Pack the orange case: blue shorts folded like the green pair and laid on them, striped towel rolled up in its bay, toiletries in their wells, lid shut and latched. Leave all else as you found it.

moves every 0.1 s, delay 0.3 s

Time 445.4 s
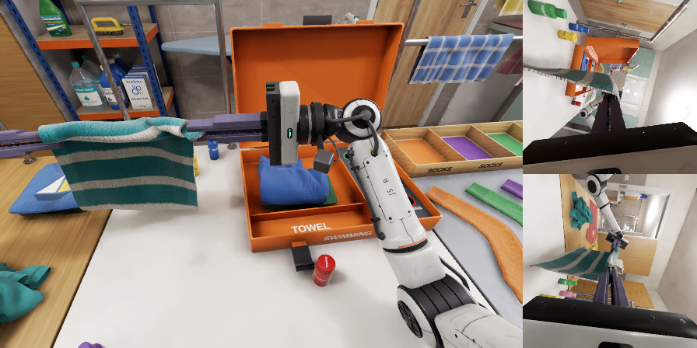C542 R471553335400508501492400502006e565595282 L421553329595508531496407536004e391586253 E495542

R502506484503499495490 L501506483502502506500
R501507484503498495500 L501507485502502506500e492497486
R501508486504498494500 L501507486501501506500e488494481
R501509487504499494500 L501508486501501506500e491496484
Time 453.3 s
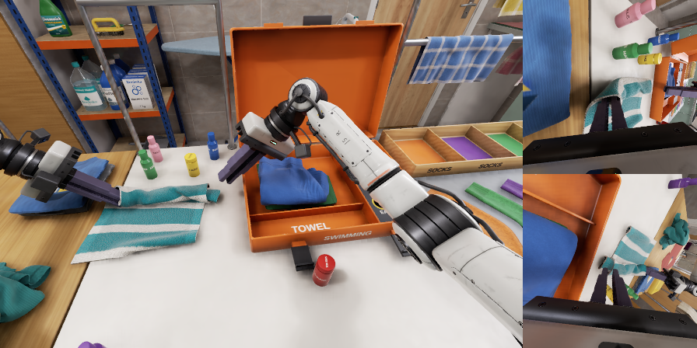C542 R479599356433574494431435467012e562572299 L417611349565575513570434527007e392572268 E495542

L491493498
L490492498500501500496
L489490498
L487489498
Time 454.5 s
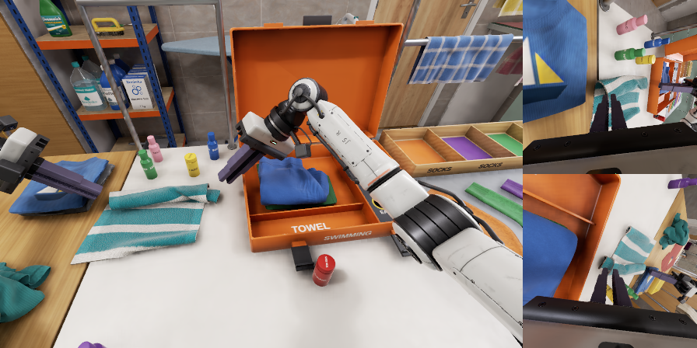C542 R479599356433574494431435467012e563572299 L406602347565574513570434526009e389565269 E495542

hold
R500500500497507498500 L500499500498494502500
R500500501495515497500 L499498501496488504505
R501500501494517496500 L498498501495486504500
R501501501493517497500 L498498502495486504503
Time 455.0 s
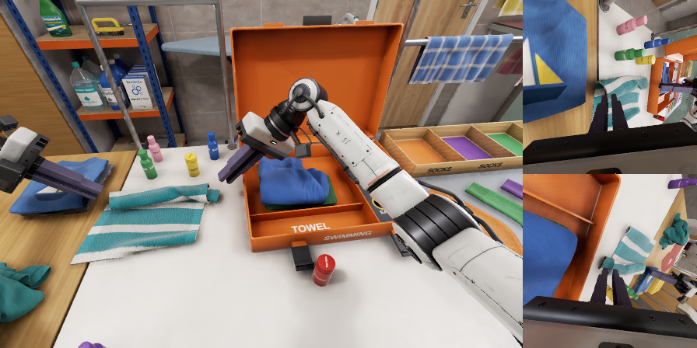C542 R479599356433574494431435467012e563572299 L406602347565575513570434526009e389565269 E495542

R500501501493517497500e499506497 L498499502496486504500
R500501500494517497500 L498499501496486504500
R500499500494517497500 L498499501495487503500
R501500501493517496500 L498499502495487503500
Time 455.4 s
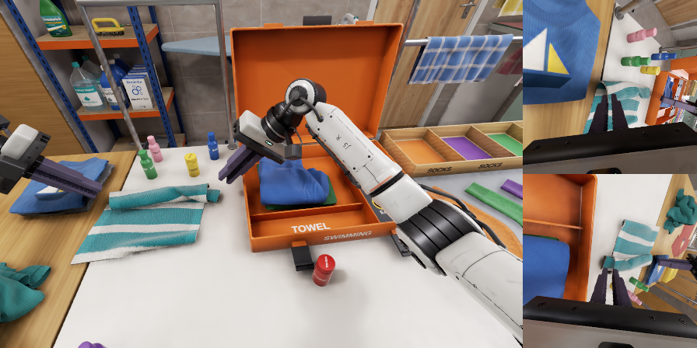C542 R479599356437577502423437488012e564574298 L405602347558579519568440542009e386568264 E495542

R500501501493517496500 L498499501495486504500e495498494
R500501500494517497500 L498500500496486504500
R501501500494517497500 L498500501496487504500
R501501501494517496500 L498501501495487504503
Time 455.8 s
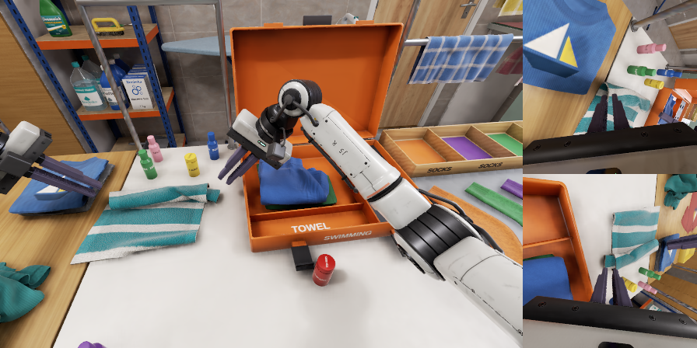C542 R479600357442581511421441515012e563575298 L404601348549584525560447560012e385569262 E495542

R501500501494517496500e489499501 L498500501495487504500
R501500500494517497500 L498500501495487504504
R501501500493517497500 L498500501495486504500
R501501501493517497500 L498500501496486504505
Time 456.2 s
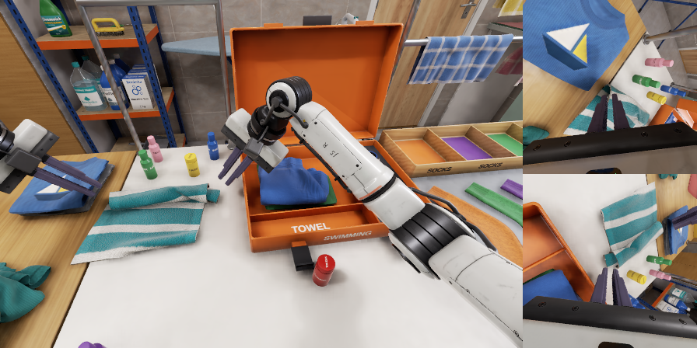C542 R479600357452586518426449544012e561574298 L403601348536589528547457577012e383569260 E495542

R501501500494517496500 L498500501496487504500
R501501499494517496500 L498501500495487504500
R501501500494517497500 L499501500495487504500
R500501500494516497500e491489504 L498501501495487504500
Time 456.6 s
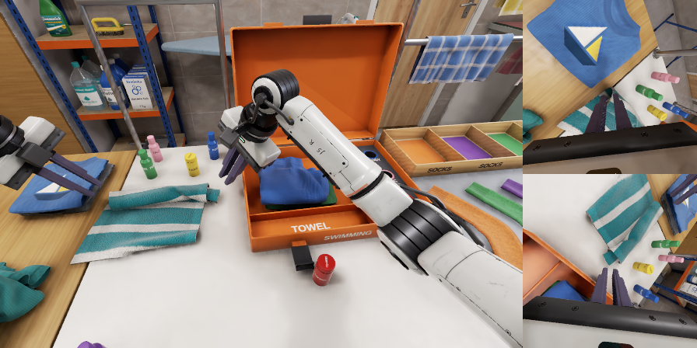C542 R480600357461590520439458567012e556573299 L402601349524593528532465588017e384568261 E495542

R500503500494516497500 L498502501495487504503
R500505500494515497500 L499505502496488504500
R500509500495514497500e492492502 L499509503496489504500
R500511500495514497500e495490503 L499511503496489503500
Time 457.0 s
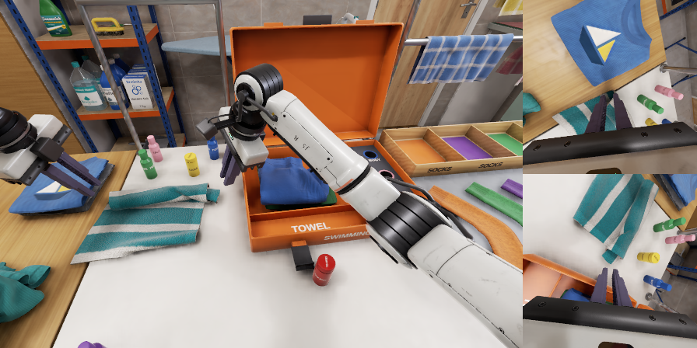C542 R480601357471594520457469585012e552569300 L401601349513596525515473595017e386568264 E495542

R501513501495514497500 L500512502496489503500
R501513501495513498500 L499512501497490504500
R500513499497508499500 L499512500498494503500
R499512499 L500512500
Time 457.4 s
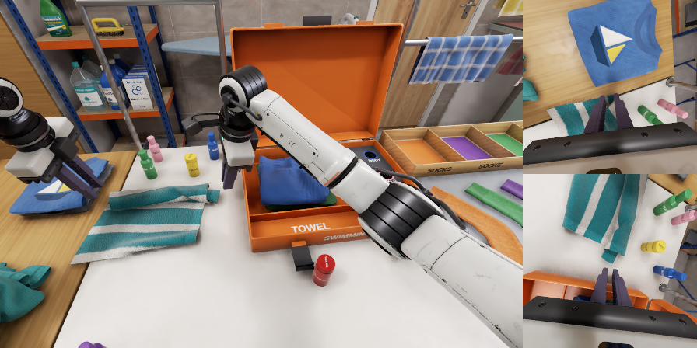C542 R480605357481597518477478595012e548566301 L401605350503598520498480598020e389568268 E495542

R500512500 L500512500
R500512501 L500512500
R500509501 L500509500
R500506500 L500506500
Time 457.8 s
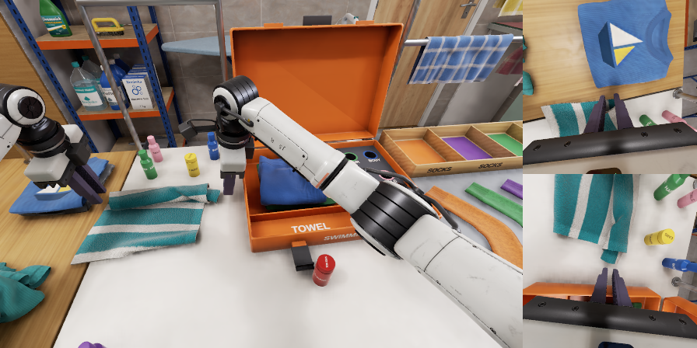C542 R480610357485598515489483598012e545566300 L401610350498599517489483598020e391569269 E495542

R499504499
hold
R497500500
R496499500
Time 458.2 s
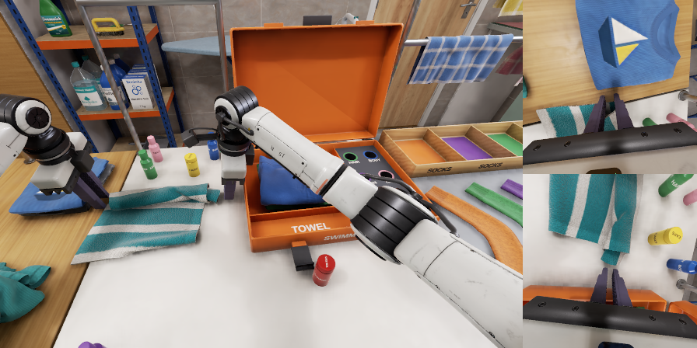C542 R480614357485598515489483598012e546567300 L401614350498599517490483598020e392571268 E495542

R495499500
R495500500 L501501500
R494500499
R493500499
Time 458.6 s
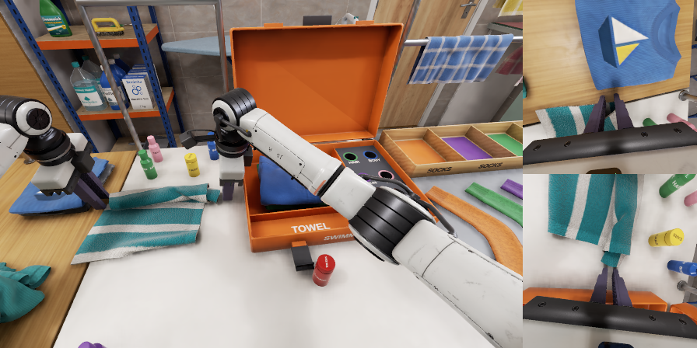C542 R479615357485598515489483598012e545567299 L401614350498599517490483598020e392571268 E495542

R492500500
R492500500
R491500499
R491500499
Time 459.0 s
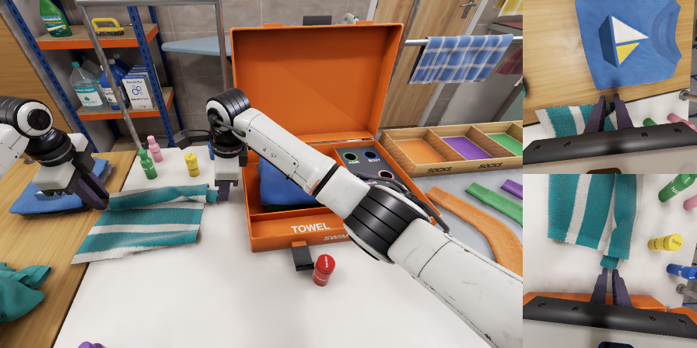C542 R477615357485598515488483598012e543566299 L401615350498599517490483598020e392571268 E495542

hold
R498500500
hold
hold
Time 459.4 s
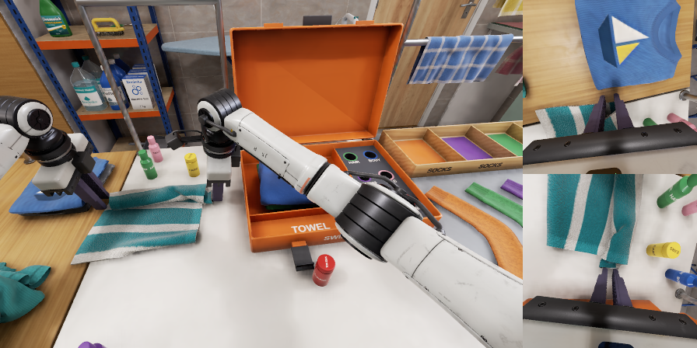C542 R473615357485598515489483598012e539565299 L401615350498599517490483598020e392571268 E495542

R502491500499500500503 L500491500500500499503
R505483499499500501504 L501482499500500499504
R505482499 L501480497499500499500
R503485498499499501503 L501483497499500499506
R501488497499499502500 L500488496
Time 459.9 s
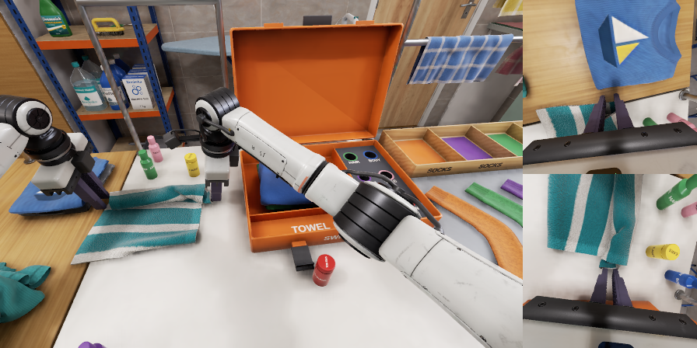C542 R472613356485598515489483598012e539564299 L401613350498599517490483598020e392570269 E495542

R500492495499500502504 L501491495499500499505
R498495492497500503500 L503495491498500498500e495496497
R495497488496499505504 L506498487497500496505e490494493
R492497482496499506500 L509499481497500496500e487495489
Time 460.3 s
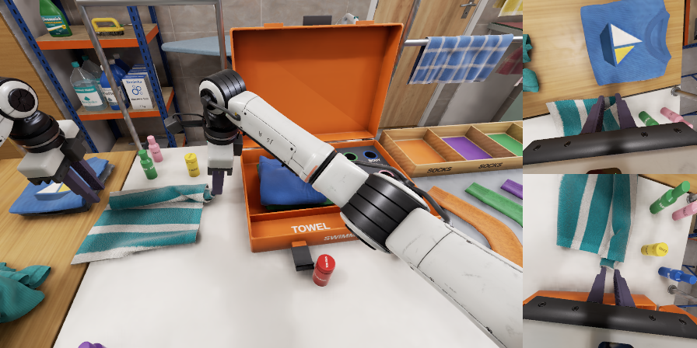C542 R474606356482597514488484598018e542562300 L401606349500599516490484598026e391568270 E495542

R490497478496500506504 L511499477497501496505e486496486
R487498475496500506500 L513499474497501495500e484494483
R486499474495499506504 L513500473497500495505e483491483
R486499475495499507500 L512500473496500495500e484491483
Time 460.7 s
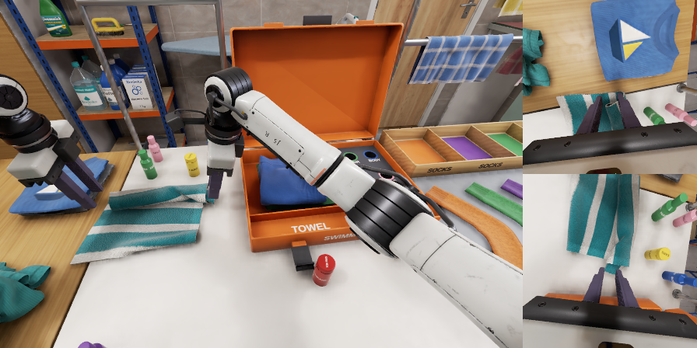C542 R472605351476597510488487598026e544565300 L403604344503599513489487599036e387566267 E495542

R486499476496499507500 L512500475496501495503e487492485
R486501477496499505500 L511502478497501495500e490496486
R486504477496499504505 L509505479498500496503
R485507478497500504500 L508508480498500496500
